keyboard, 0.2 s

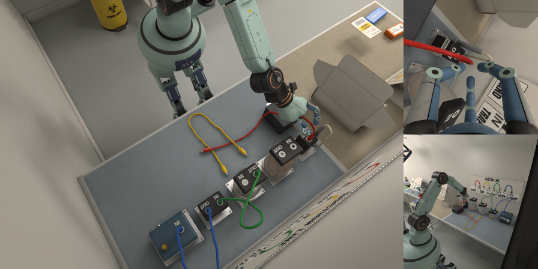R 351 813 398, 69 68 -26, 47 -68 -56, 26, tips 0 -20 146, 19 12 146, -17 10 147. Base. Camera 991, -1 91 41, 100 2 0

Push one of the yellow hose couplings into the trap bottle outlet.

> a6 r12 w2 e5 l4 z5 index -4 -2 0
